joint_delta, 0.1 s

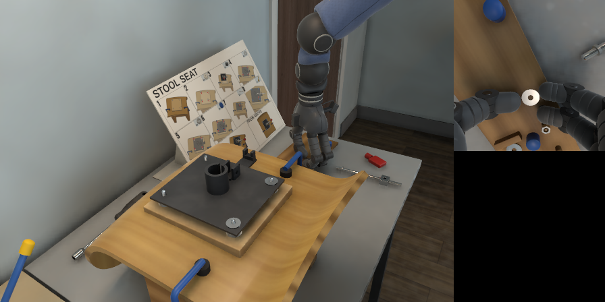R joints 38 125 -84 108 -45 14 -13, 169 -902 10, 0 0 -100, -8 100 0, 19, tips 0 -21 159, 15 20 160, -15 20 160. Torso joints 600. Base. Camera 601 -107 625, -21 -81 -54, -95 29 -7

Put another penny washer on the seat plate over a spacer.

R500499499499500500500491t500505500i500495500m500495500 B500500500
